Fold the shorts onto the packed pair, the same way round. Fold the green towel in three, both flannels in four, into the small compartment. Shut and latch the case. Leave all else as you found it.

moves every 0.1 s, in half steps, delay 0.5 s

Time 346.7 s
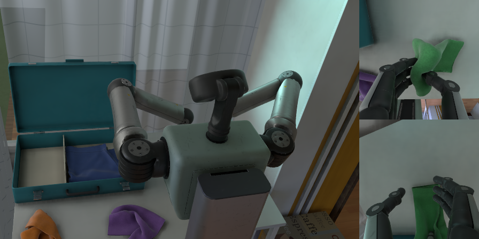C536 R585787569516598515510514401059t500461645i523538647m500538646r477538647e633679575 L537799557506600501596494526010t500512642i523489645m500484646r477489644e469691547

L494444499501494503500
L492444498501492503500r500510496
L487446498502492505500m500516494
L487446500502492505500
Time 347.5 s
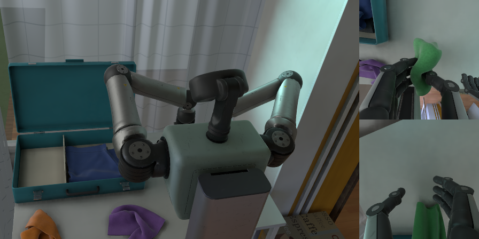C536 R585787569516598515510514401059t500461645i523538647m500538646r477538647e633679575 L535774558503600502595496531010t500511642i523490645m500484646r477490645e466675543

L476450499503478504500e499448470
L476456499505480504500e497458474
L478462500505482504500
L480468499503484504500
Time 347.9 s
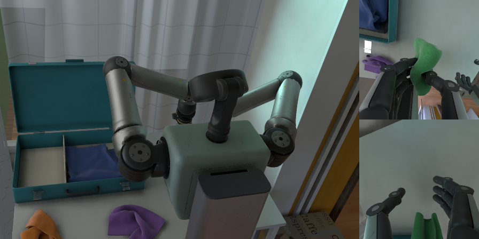C536 R585787569516598515510514401059t500461645i523538647m500538646r477538647e633679575 L532763559500600504593499537010t500511642i523490645m500484646r477490645e466664539

L482474500502488501500e495476482
L487482500502492501500e502472481
L492486498502494501500e505478485
L495490497502496501500m500517494e504488491
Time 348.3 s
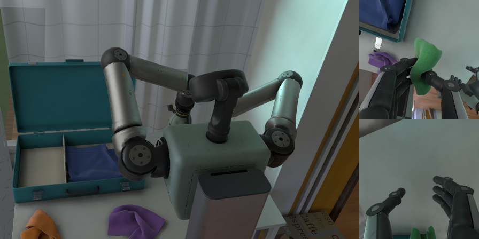C536 R585787569516598515510514401059t500461645i523538647m500538646r477538647e633679575 L528753559496600506587500550010t500511642i523490645m500484646r477490645e465654533

L495492497500496500500
L495494497500496500500
hold
hold
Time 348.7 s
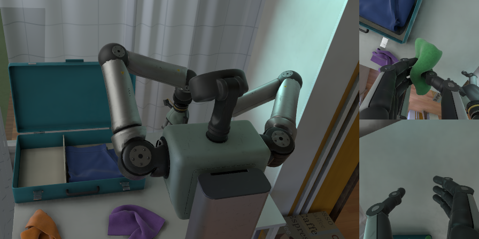C536 R585787569516598515510514401059t500461645i523538647m500538646r477538647e633679575 L524747560494600508582501558009t500511642i523490645m500484646r477490645e464648529

L499498497
hold
hold
hold
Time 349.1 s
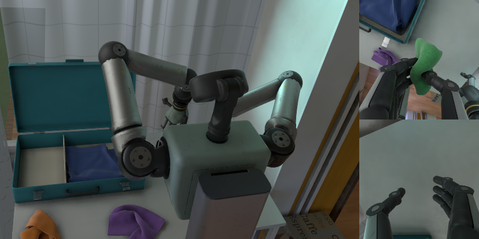C536 R585787569516598515510514401059t500461645i523538647m500538646r477538647e633679575 L523746560493599508580501560009t500511642i523490645m500484647r477490645e464646527

hold
hold
hold
hold
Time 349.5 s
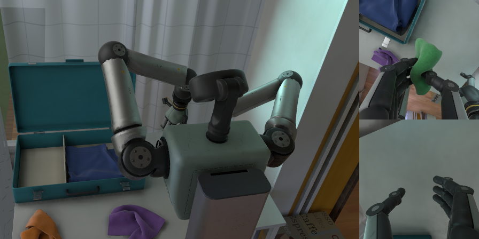C536 R585787569516598515510514401059t500461645i523538647m500538646r477538647e633679575 L523746560493599508580501560009t500511642i523490645m500484647r477490645e464646527

hold
hold
hold
hold
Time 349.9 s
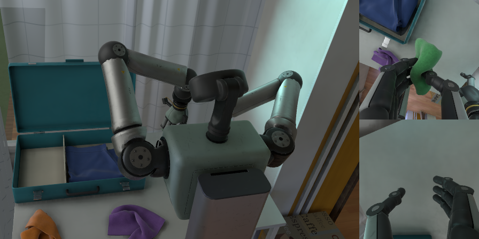C536 R585787569516598515510514401059t500461645i523538647m500538646r477538647e633679575 L523746560493599508580501560009t500511642i523490645m500484647r477490645e464646527

hold
hold
hold
hold
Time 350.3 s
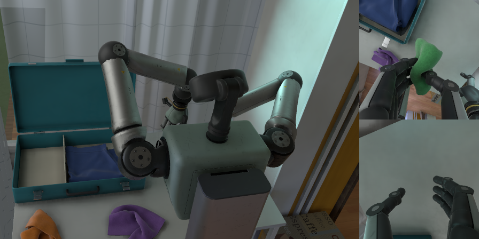C536 R585787569516598515510514401059t500461645i523538647m500538646r477538647e633679575 L523746560493599508580501560009t500511642i523490645m500484647r477490645e464646527

hold
hold
hold
hold
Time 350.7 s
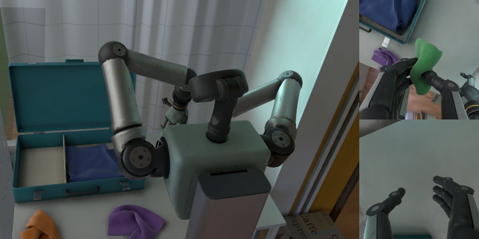C536 R585787569516598515510514401059t500461645i523538647m500538646r477538647e633679575 L523746560493599508580501560009t500511642i523490645m500484647r477490645e464646527

hold
hold
hold
hold
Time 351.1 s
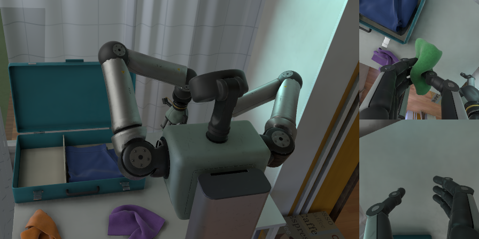C536 R585787569516598515510514401059t500461645i523538647m500538646r477538647e633679575 L523746560493599508580501560009t500511642i523490645m500484647r477490645e464646527

hold
hold
hold
hold
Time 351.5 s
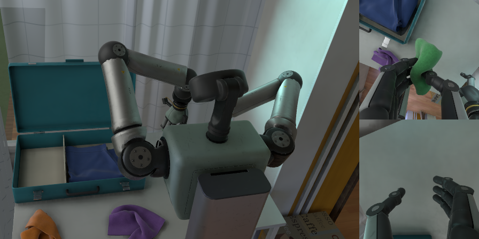C536 R585787569516598515510514401059t500461645i523538647m500538646r477538647e633679575 L523746560493599508580501560009t500511642i523490645m500484647r477490645e464646527

hold
hold
L496498498500498500500
L492496498
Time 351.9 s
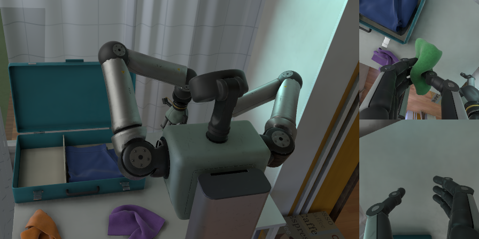C536 R585787569516598515510514401059t500461645i523538647m500538646r477538647e633679575 L523746560493599508580501560009t500511642i523490645m500484647r477490645e464646527

L490496497502496501500
L487496498
L485496499502496501500
L482494500500494500500
L472492502503490499500
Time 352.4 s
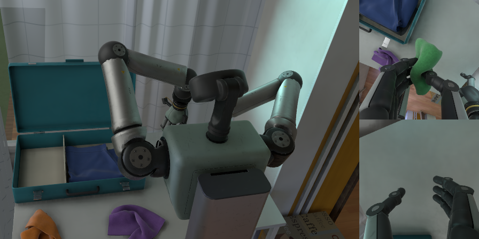C536 R585787569516598515510514401059t500461645i523538647m500538646r477538647e633679575 L522746560493599508579501561009t500511642i523490645m500484647r477490645e464646527

L462490506503488499500
L450488507502486501500
L443488508504484502500
L438488510504482500500
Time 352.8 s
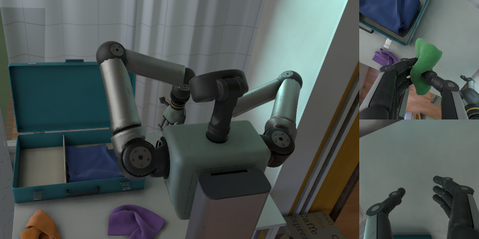C536 R585787569516598515510514401059t500461645i523538647m500538646r477538647e633679575 L520745561492599509578501563009t500511642i523490645m500484647r477490645e462646526

L432486512504480500500e467488466
L430486511504480502500t500479489e477478460
L431486509504480502500e474486465
L433488510504480502500e468500474
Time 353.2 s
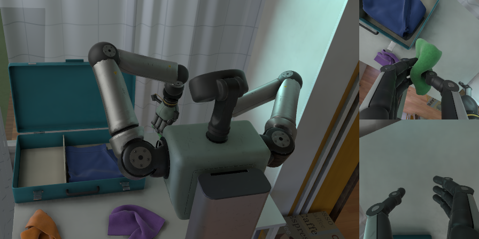C536 R585787569516598515510514401059t500461645i523538647m500538646r477538647e633679575 L511743563491599509572500569009t500511642i523491645m500484647r477490645e457646523

L430490511505480503500i500510496e467504475
L430492511504480502500e469506476
L430492511504480500500
L431496509506480501500r500510496
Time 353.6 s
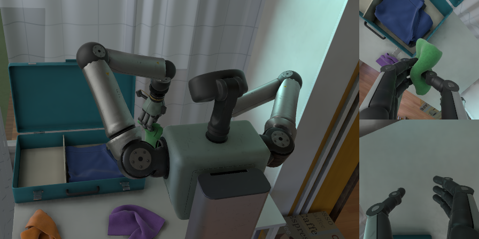C536 R585787569516598515510514401059t500461645i523538647m500538646r477538647e633679575 L496741565489599511562498579009t500511642i523491645m500484647r477490645e449644516

L432496507505480503500
L432498507504480502500
L433498510506482501500
L432498507506482501500
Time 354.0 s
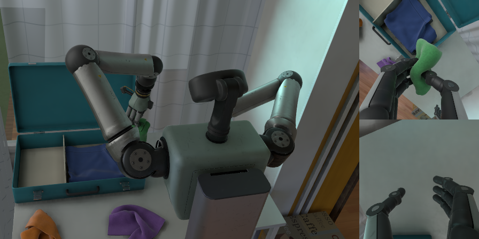C536 R585787569516598515510514401059t500461645i523538647m500538646r477538647e633679575 L483739568487599512551496586009t500511642i523491645m500484647r477490645e442644510

L430498506506484501500e479508479
L430498506505484503500
L432498507505482503500
L432498507506482501500
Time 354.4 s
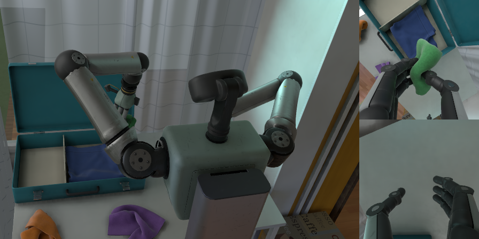C536 R585787569516598515510514401059t500461645i523538647m500538646r477538647e633679575 L468738570485598513538494592009t500511642i523491645m500484647r477490645e435647505

L430498506506482501500
L430498506506482501500
L430498506506482501500
L432498507505484503500
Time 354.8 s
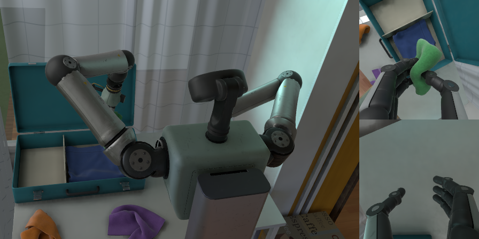C536 R585787569516598515510514401059t500461645i523538647m500538646r477538647e633679575 L451738573482597515526490596009t500511642i523491645m500484647r477490645e430649500

L432496507505482503500
L432496507506482501500
L432498507506482501500
L432498507506484501500
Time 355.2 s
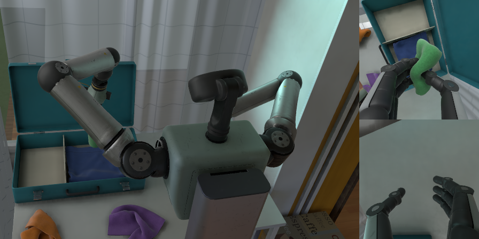C536 R585787569516598515510514401059t500461645i523538647m500538646r477538647e633679575 L436739575480597517513486598009t500511642i523491645m500484647r477490645e425652496

L433498510505484503500
L433500510506486501500
L435504511506488501500
L433506510506490501500
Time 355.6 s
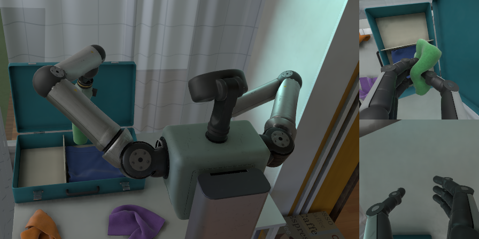C536 R585787569516598515510514401059t500461645i523538647m500538646r477538647e633679575 L421738577478596518501482598009t500511642i523491645m500484647r477490645e422655494

L435510511506490501500
L435512511506490501500
L437512512506490501500e493530514
L442512510506492501500e490536515
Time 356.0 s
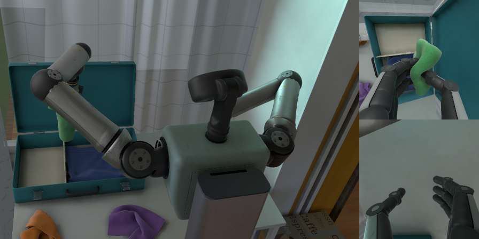C536 R585787569516598515510514401059t500461645i523538647m500538646r477538647e633679575 L408739579475595518492479597009t500511642i523491645m500484647r477490645e420658493

L450512507504492500500
L460510505504494500500
L471506506504494502500
L479504503504496502500e498518513
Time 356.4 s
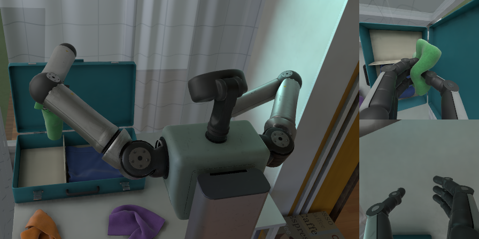C536 R585787569516598515510514401059t500461645i523538647m500538646r477538647e633679575 L391742582474594520484475596009t500511642i523491645m500484647r477490645e419662494

L486502502e497520510
L489502499502496501500
L494500499
L497498501
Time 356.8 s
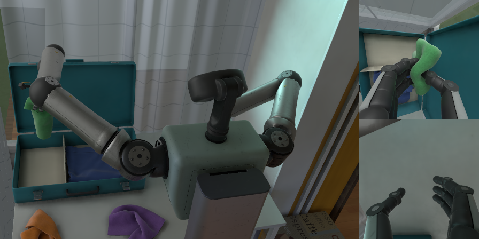C536 R585787569516598515510514401059t500461645i523538647m500538646r477538647e633679575 L380745585473594522480472594009t500511642i523491645m500484647r477490645e418668497

L498498499
hold
hold
hold
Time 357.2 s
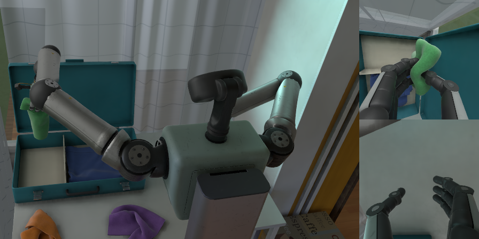C536 R585787569516598515510514401059t500461645i523538647m500538646r477538647e633679575 L377746585472593522478471593009t500511642i523491645m500484647r477490645e417671498

hold
L505496498
L507496499
hold
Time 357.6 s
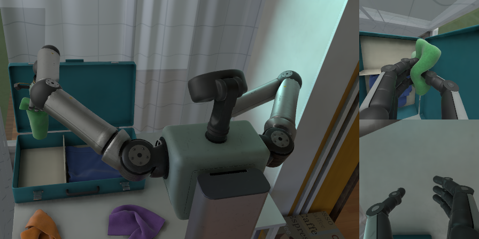C536 R585787569516598515510514401059t500461645i523538647m500538646r477538647e633679575 L376746586472593522478471593009t500511642i523491645m500484647r477490645e417671499

hold
hold
hold
hold
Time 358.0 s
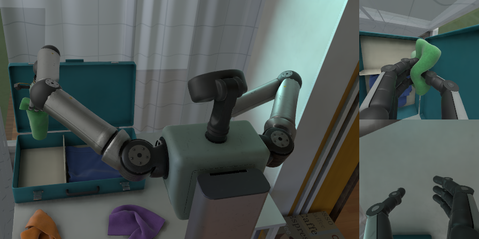C536 R585787569516598515510514401059t500461645i523538647m500538646r477538647e633679575 L376746586472593522478471593009t500511642i523491645m500484647r477490645e417671499

hold
hold
hold
hold
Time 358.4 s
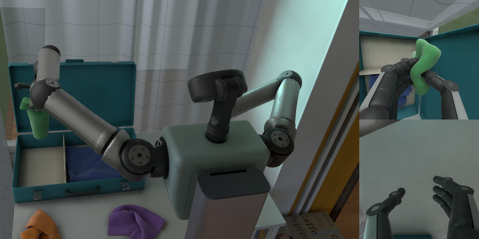C536 R585787569516598515510514401059t500461645i523538647m500538646r477538647e633679575 L376746586472593522478471593009t500511642i523491645m500484647r477490645e417671499

hold
hold
hold
L504498497
L501502498
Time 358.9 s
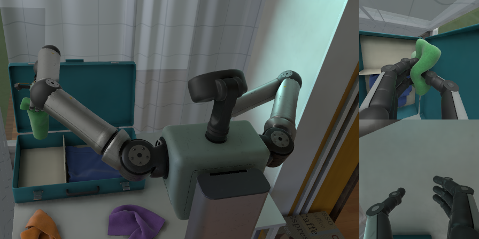C536 R585787569516598515510514401059t500461645i523538647m500538646r477538647e633679575 L376746586472593522478471593009t500511642i523491645m500484647r477490645e417671499

L501504498
L501504498
L501506498
L499512497
L498518499
L496522500503498499500
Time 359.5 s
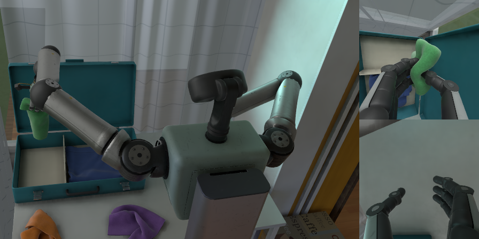C536 R585787569516598515510514401059t500461645i523538647m500538646r477538647e633679575 L376747586472593522478471593009t500511642i523491645m500484647r477490645e417671499

L496526503
L496528503e498528514
L499528506
L498530508501500498500
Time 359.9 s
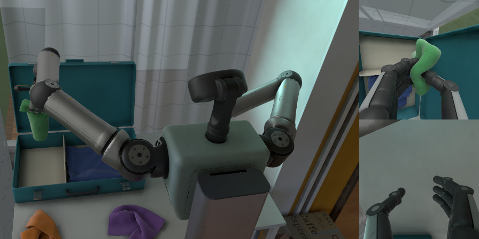C536 R585787569516598515510514401059t500461645i523538647m500538646r477538647e633679575 L376749586472593522478471593009t500511642i523491645m500484647r477490645e417672499

L498528513
L498530513501500498500
L498530514
L498528514503500499500
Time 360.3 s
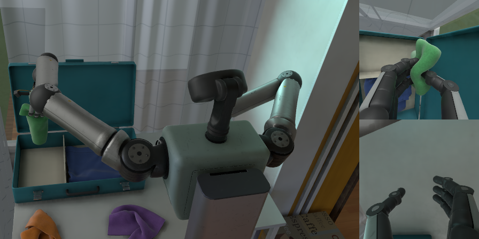C536 R585787569516598515510514401059t500461645i523538647m500538646r477538647e633679575 L374755587472593523478471593009t500511642i523491645m500484647r477490645e416676500

L499530511504500497500
L501530507
L503530504
L503530499
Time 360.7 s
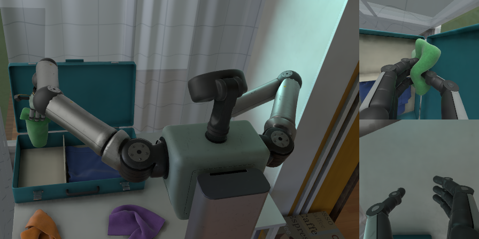C536 R585787569516598515510514401059t500461645i523538647m500538646r477538647e633679575 L373763590474594523478471593009t500511642i523491645m500484647r477490645e417680504

L503530495
L505530489
L506528483
L507526477503498499500
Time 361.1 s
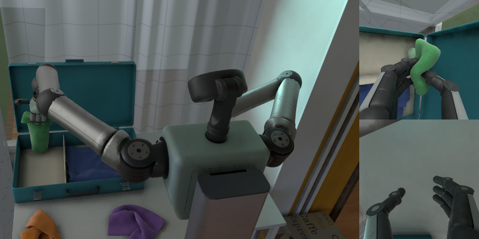C536 R585787569516598515510514401059t500461645i523538647m500538646r477538647e633679575 L373770593475594524478470593009t500511642i523491645m500484647r477490645e418684507

L509524473
L509524473502500501500
L510524474
L510524474501500498500
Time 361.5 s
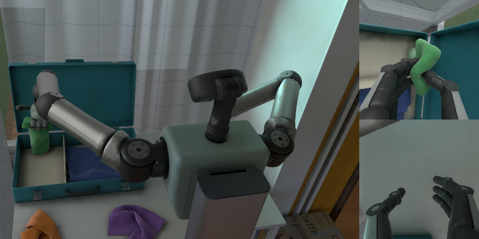C536 R585787569516598515510514401059t500461645i523538647m500538646r477538647e633679575 L373777592475594524478470593009t500511642i523491645m500484647r477490645e417688507

L510522476
L509522473
L509520473499500497500
L509520473
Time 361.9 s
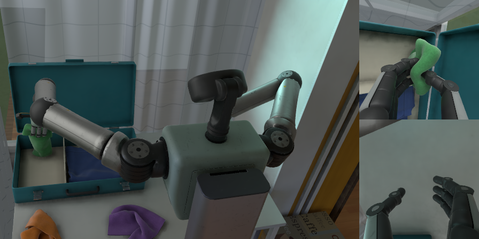C536 R585787569516598515510514401059t500461645i523538647m500538646r477538647e633679575 L374784587475594525478469592009t500511642i523491645m500484647r477490645e414690502

L509522473498498499500
L509522473496498498500
L510522474495500496500
L510524474495500496500
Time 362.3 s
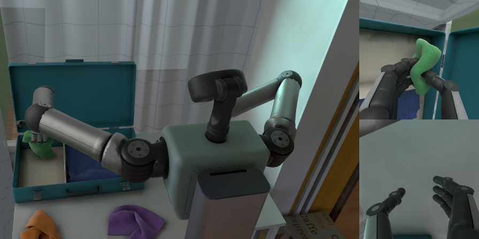C536 R585787569516598515510514401059t500461645i523538647m500538646r477538647e633679575 L376789581476594525477470593009t500511642i523491645m500484647r477490645e412692496

L510524476493498497500
L508522475493498497500i500510496
L508522475493498497500
L509522473491498496500
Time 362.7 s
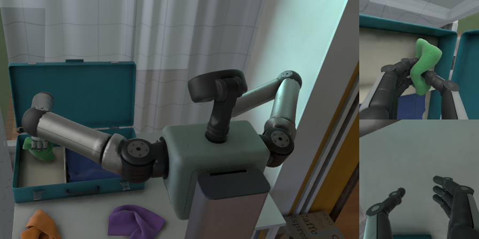C536 R585787569516598515510514401059t500461645i523538647m500538646r477538647e633679575 L377794576478595523477472593009t500511642i523491645m500484647r477490645e410694493

L510522474491498496500t500479489
L510522474489500495500
L509522473487500494500m500518493
L508522475486498493500r500511495
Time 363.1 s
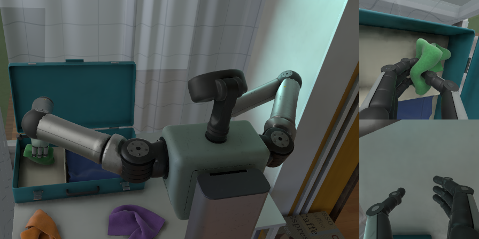C536 R585787569516598515510514401059t500461645i523538647m500538646r477538647e633679575 L379800570480596518476478594009t500510642i523491645m500484647r477490645e410696493

L510522476486498493500
L510520476486498493500
L510518476484498492500
L510518476485500490500m500519493
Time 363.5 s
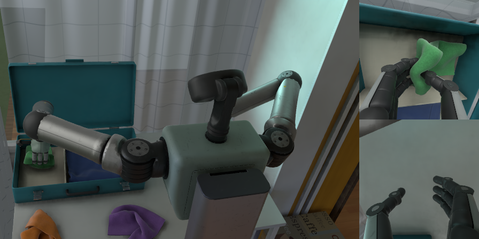C536 R585787569516598515510514401059t500461645i523538647m500538646r477538647e633679575 L380806565484598510475486596009t500510642i523491645m500483647r477490645e410698494

L508516479485500490500
L505514485486498493500i500511495
L504514491487498494500e527536540
Re500498500 L503512495492500494500e526538535
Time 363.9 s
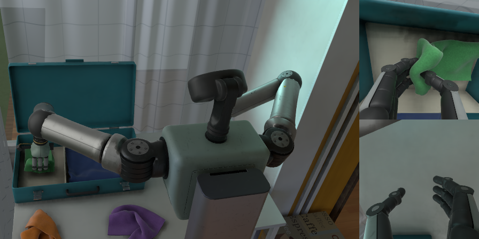C536 R585787569516598515510514401059t500461645i523538647m500538646r477538647e633679575 L382811560489599499473498596009t500510642i523491645m500483647r477490645e413700499

L504512497494500495500t500480489e529534532
L503508499e523524531
L503510499496500498500e524520525
L502504501e521514521
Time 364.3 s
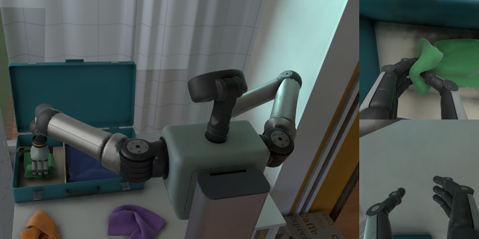C536 R585787569516598515510514401059t500461645i523538647m500538646r477538647e633679575 L382815556495599489473510596009t500509642i523491645m500483648r477490645e416704506

L502502501
L503502499
hold
L504500497
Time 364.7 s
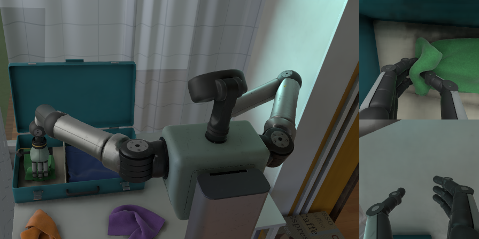C536 R585787569516598515510514401059t500461645i523538647m500538646r477538647e633679575 L383818556498599485474514595009t500509642i523491645m500483648r477490645e421710511

hold
hold
hold
L503498495505498498500
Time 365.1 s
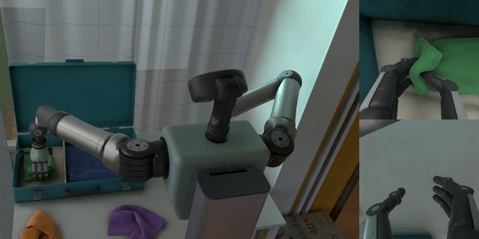C536 R585787569516598515510514401059t500461645i523538647m500538646r477538647e633679575 L383819556499599484474515595009t500509642i523491645m500483648r477490645e423712514

L501496494514498498500
L499494493516500499500
L500494496516500499500
L503494499512500499500
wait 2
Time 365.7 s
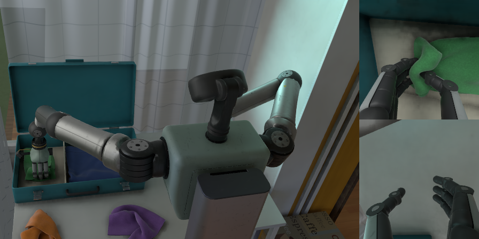C536 R585787569516598515510514401059t500461645i523538647m500538646r477538647e633679575 L383819556499599487473512596009t500509642i523491645m500483648r477490645e421711512

hold
hold
L502498496r500511496
L503498495t500486493i500507497m500515494r500507497
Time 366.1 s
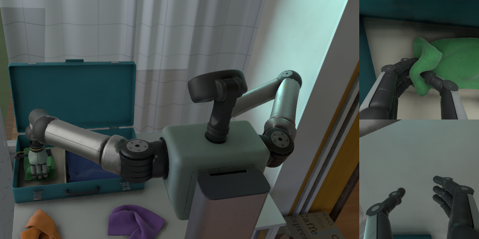C536 R585787569516598515510514401059t500461645i523538647m500538646r477538647e633679575 L382818556500600496474504596009t500509642i523491645m500483648r477490645e415708502

L503498493t500498499i500500499m500508497r500501500
Lt500509502i500492501m500499499r500492501
L505496494t500507503i500494501m500502499r500495501
L505496494t500510503i500492501m500499499r500492501
L503498493m500501499
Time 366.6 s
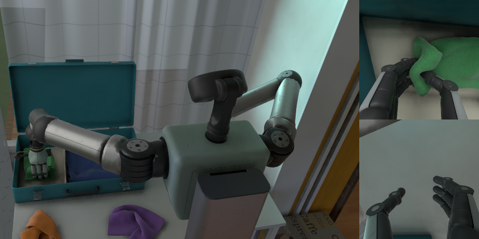C536 R585787569516598515510514401059t500461645i523538647m500538646r477538647e633679575 L383818556500600497474503596009t500510642i523491645m500483648r477490645e414708502

L502498492t500509500i500493500m500497498r500494500
L503498493t500505500i500499500m500500499r500499500
L503496493t500507500i500498500m500496499r500497500
L505496494t500504500m500498500
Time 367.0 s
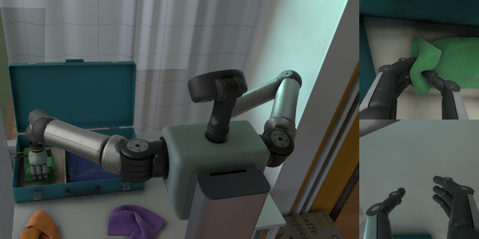C536 R585787569516598515510514401059t500461645i523538647m500538646r477538647e633679575 L383818555500600497474503596017t500516644i523485646m500481647r477485646e414708500

L505496494i500495500m500494501r500495500
L503496493t500499500i500497500m500497501r500498500
L503498493t500502500i500495500m500495501r500495500
L503498493t500500499i500498500m500498500r500498500
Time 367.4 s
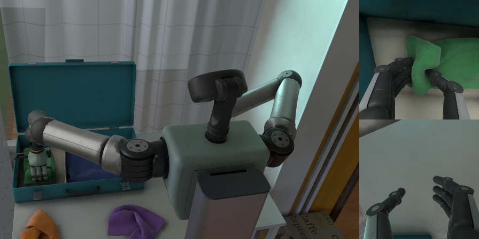C536 R585787569516598515510514401059t500461645i523538647m500538646r477538647e633679575 L383818554500600497474503596026t500524645i523479647m500480646r477480647e413708499

L503498493t500504500i500496500m500495500r500495500
L503496493t500501500i500499500m500499500r500499500
L505496494t500504500i500496500m500497500r500496500
L505496494t500501500i500499500m500499500r500499500
